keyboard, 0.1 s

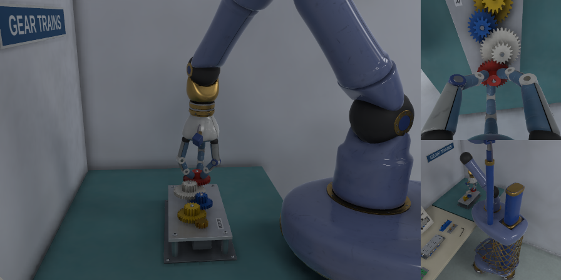R -20 365 847, -3 100 2, -84 -3 55, 19, tips 0 -13 146, 17 11 146, -17 10 146. Base. Camera 478, 1 32 95, 100 -2 0

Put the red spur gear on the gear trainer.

> f1 x15 thumb 0 -1 1
